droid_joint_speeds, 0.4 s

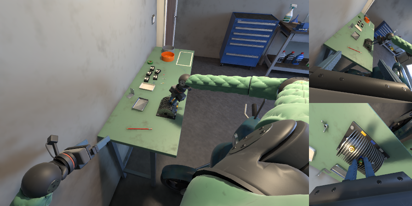R joints 17 75 -38 99 81 -54 -78, 666 -604 80, 26 22 -94, -96 -2 -27, 21. L joints 11 28 -40 140 32 -60 -148, 524 -52 281, 48 -76 -43, -64 -64 42, 110. Torso joints 884. Camera 126 -54 798, 58 -43 -69, -59 -81 0

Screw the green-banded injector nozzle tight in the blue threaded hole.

[0.00, 0.00, 0.00, 0.01, -0.01, 0.00, 0.02, 1.00, 0.00, 0.00, 0.00, 0.00, 0.00, 0.00, 0.00, 0.00, 0.000]
